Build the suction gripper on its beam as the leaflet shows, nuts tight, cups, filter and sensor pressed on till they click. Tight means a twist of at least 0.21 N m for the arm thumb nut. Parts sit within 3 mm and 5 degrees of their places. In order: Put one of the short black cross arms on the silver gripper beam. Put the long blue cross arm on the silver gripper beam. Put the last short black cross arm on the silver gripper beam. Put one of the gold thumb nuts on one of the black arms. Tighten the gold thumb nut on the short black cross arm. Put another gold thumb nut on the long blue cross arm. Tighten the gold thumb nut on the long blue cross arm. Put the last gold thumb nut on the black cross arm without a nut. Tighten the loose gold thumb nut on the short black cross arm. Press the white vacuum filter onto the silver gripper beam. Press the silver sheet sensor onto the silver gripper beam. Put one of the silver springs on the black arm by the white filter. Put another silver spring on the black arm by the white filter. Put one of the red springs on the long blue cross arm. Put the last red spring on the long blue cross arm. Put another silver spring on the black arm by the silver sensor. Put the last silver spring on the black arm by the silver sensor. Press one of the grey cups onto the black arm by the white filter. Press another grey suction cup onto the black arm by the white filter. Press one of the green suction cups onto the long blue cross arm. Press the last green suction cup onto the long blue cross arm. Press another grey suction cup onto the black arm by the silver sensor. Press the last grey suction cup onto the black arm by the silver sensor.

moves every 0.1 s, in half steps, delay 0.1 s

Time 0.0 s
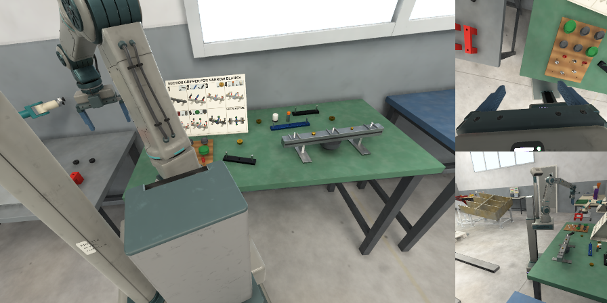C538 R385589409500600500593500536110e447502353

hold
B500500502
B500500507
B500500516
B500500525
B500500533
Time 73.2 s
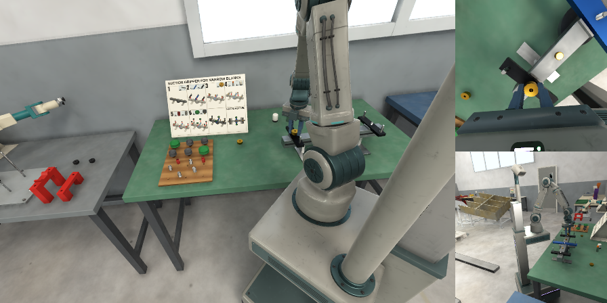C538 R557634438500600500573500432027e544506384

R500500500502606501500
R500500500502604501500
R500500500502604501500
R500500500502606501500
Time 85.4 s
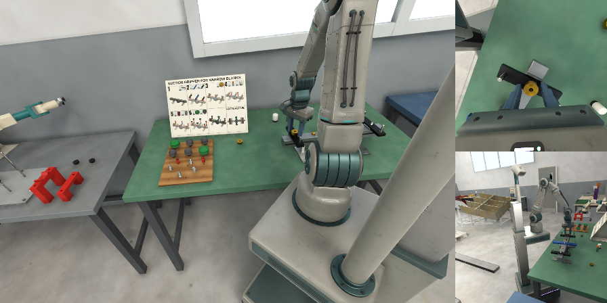C538 R557634438500600500430500572040e560506384

R500500500
hold
hold
R500500500500500500460
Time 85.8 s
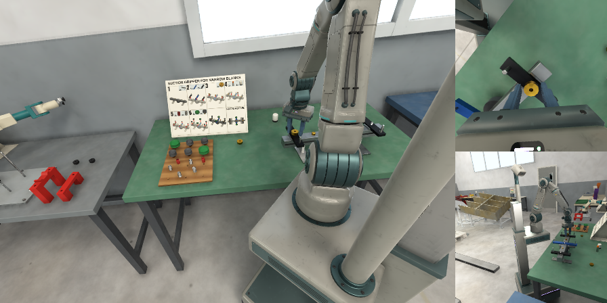C538 R557634438500600500419500558040e561506384

hold
hold
hold
R500500500500524500500
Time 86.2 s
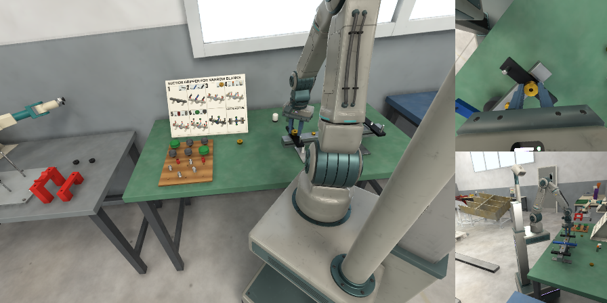C538 R557634438500600500419500558027e561506384

R500500500500566500500
R500500500500596500500
R500500500500604500500
R500500500500604500500
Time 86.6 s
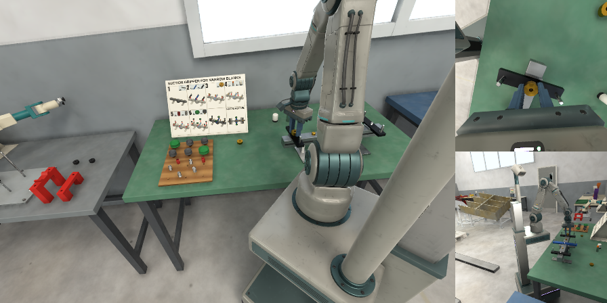C538 R557634438500600500458500591027e559506384

R500500500500606500500
R500500500500606500500
R500500500500606500500
R500500500499604502500
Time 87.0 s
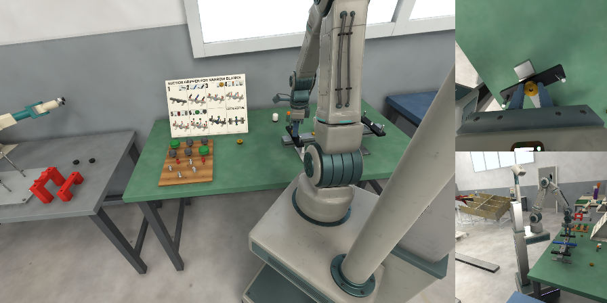C538 R557634438500600500526500597027e555506384

R499500502501604503500
R499500502502606501500
R499500502500606500500
R499500502500606500500
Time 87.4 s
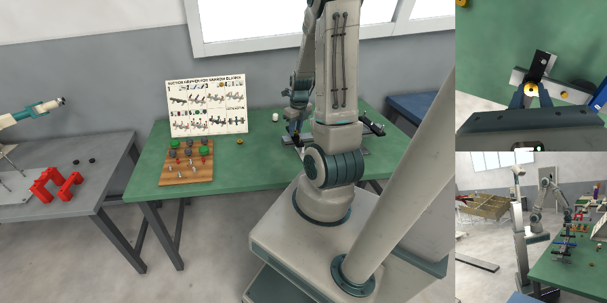C538 R557634438500600500587500550027e551506384

R499500502500606500500
R499500502500604500500
R499500502502604501500
R501500503502606501500
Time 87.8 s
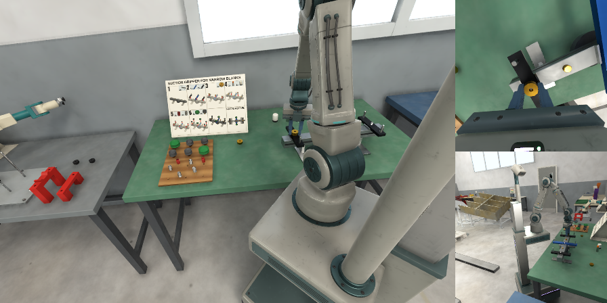C538 R557634438500600500594500465027e547506384

R502500501502606501500
R502500501502606501500
R502500501502606501500
R500500500502606501500
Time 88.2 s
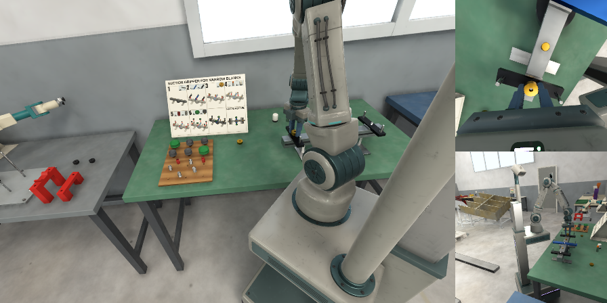C538 R557634438500600500541500409027e542507385

R500500500502604501500
R500500500502604501500
R500500500502606501500
R500500500502606501500
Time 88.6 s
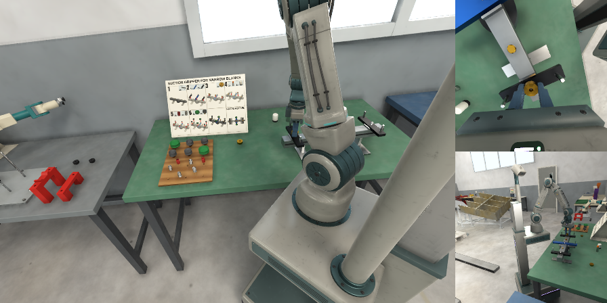C538 R557634438500600500464500407027e536508385

R500500500502604501500
R500500500502604501500
R500500500500606500500
R500500500500582500500
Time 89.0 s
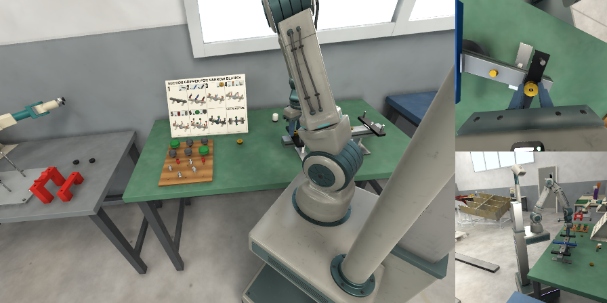C538 R557634438500600500413500451027e528511386

R500500500500540500500
hold
hold
R500500500500498500515
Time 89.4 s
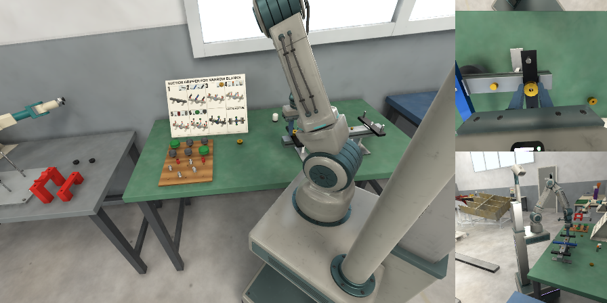C538 R557634438500600500401500487027e524512387

R500500500500498500513
R501500498500500500500
hold
R500500500500492500500
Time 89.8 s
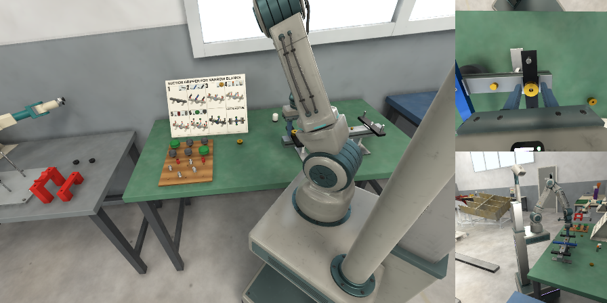C538 R557634438500600500401500486040e524512386

R500500500500456500500
R500500500500418500500
R500500500500398500500
R500500500500394500500
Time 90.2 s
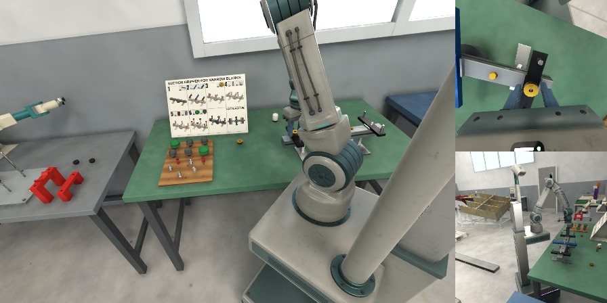C538 R557634438500600500415500448040e528511386

R500498500500396500500
R500498500500396500500
R500500500500396500500
R500500500500396500500
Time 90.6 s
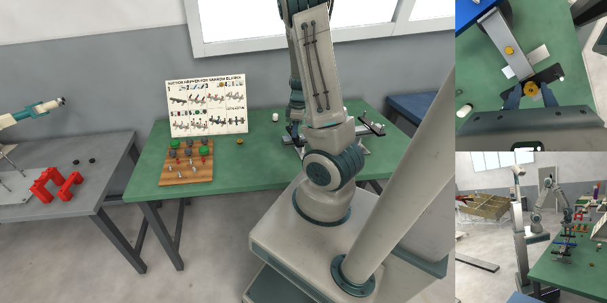C538 R557634438500600500477500403040e535508385

R500500500500394500500
R500500500500394500500
R500500500500396500500
R500500500500396500500
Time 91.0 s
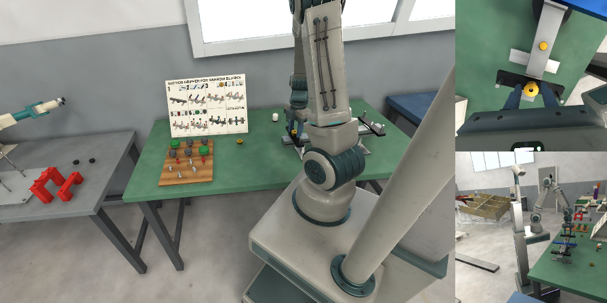C538 R557634438500600500544500410040e542507385

R500498500500394500500
R500500500500394500500
R502500501500396500500
R500500500500396500500
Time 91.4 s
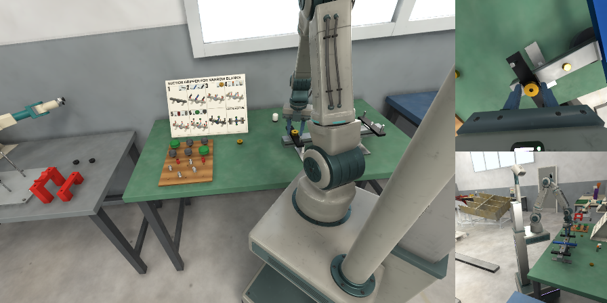C538 R557634438500600500595500469040e547506385

R500500500500396500500
R500500500500396500500
R500500500501394498500
R500500500501394498500
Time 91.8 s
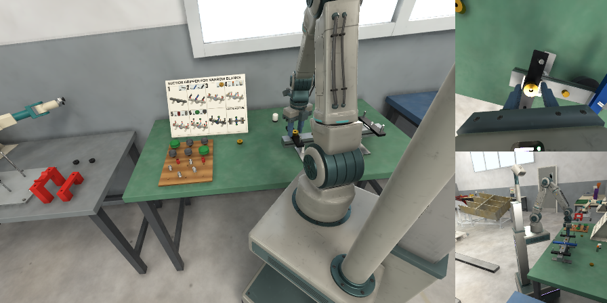C538 R557634438500600500585500553040e551506385

R500500500500396500500
R500498500500396500500
R500498500500394500500
R500500500500394500500
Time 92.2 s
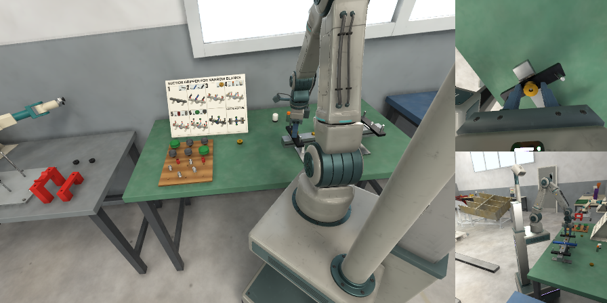C538 R557634438500600500522500598040e555506384

R502502501500396500500
R500500500501396498500
R500500500501396498500
R500500500500402500500
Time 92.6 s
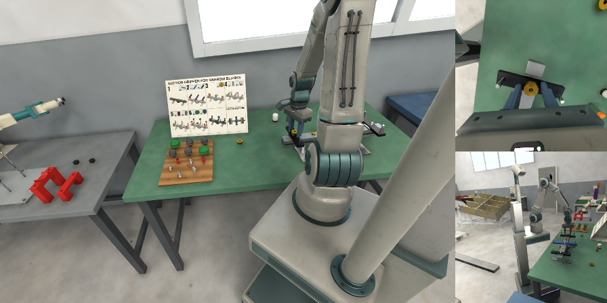C538 R557634438500600500446500584040e558506384

R500500500500438500500
R500500500500478500500
hold
hold
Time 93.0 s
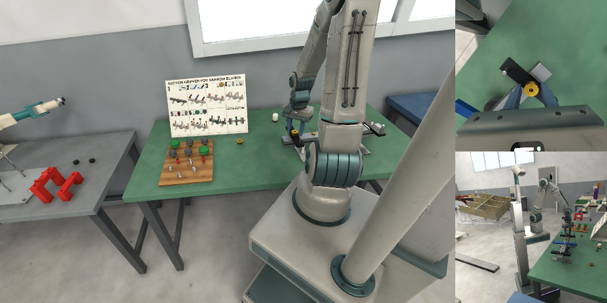C538 R557634438500600500419500559040e561506384

R500500500500500500460
hold
hold
hold
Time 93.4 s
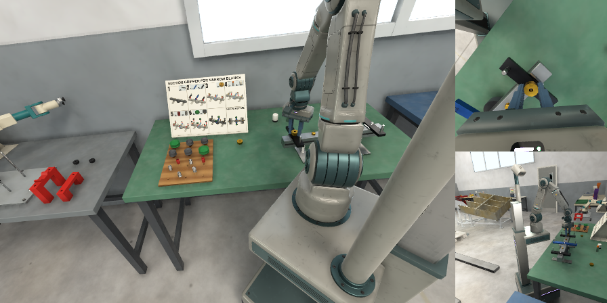C538 R557634438500600500419500559027e561506384

R500498500500508500500
R500500500500548500500
R500500500500588500500
R500500500500608500500
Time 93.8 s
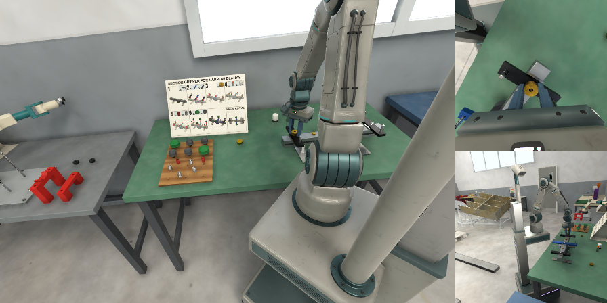C538 R557634438500600500429500570027e560506384

R500500500500612500500
R500500500501612503500
R500500500501610503500
R500500500500610500500
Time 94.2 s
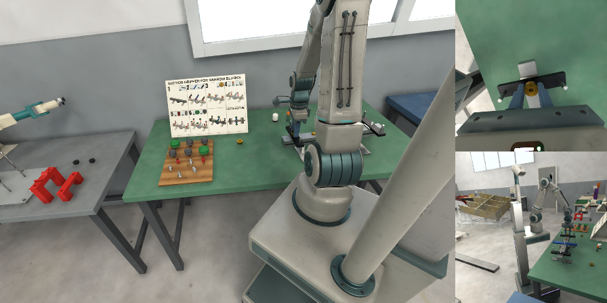C538 R557634438500600500513500599027e556506384

R500500500500612500500
R500500500502612501500
R499500502502612501500
R499500502500612500500
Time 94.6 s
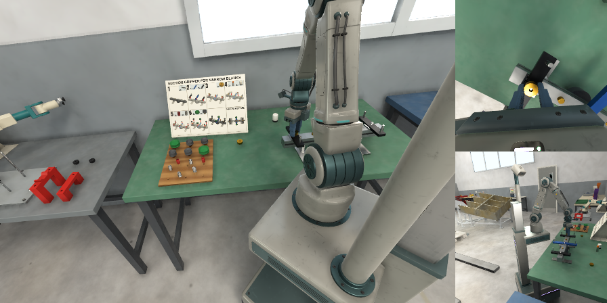C538 R557634438500600500582500557027e552506384

R499500502500612500500
R499500502502610501500
R499500502502610501500
R500500500502612501500
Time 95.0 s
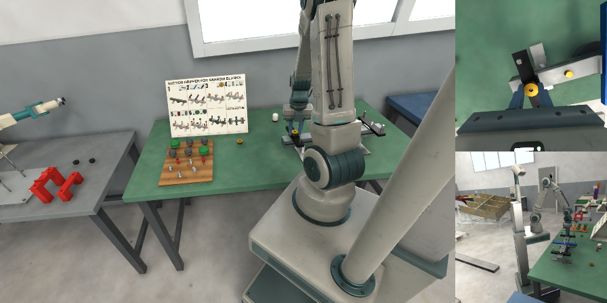C538 R557634438500600500598500478027e548506385

R500500500502608501500
R500500500500582500500
R502500501500556500500
R502500501502544501500
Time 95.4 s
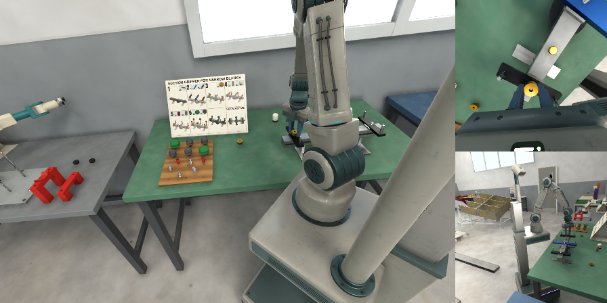C538 R557635438500600500561500421027e543507385

R500500500502542501500
R500500500502542501500
R500500500502542501500
R500500500502540501500
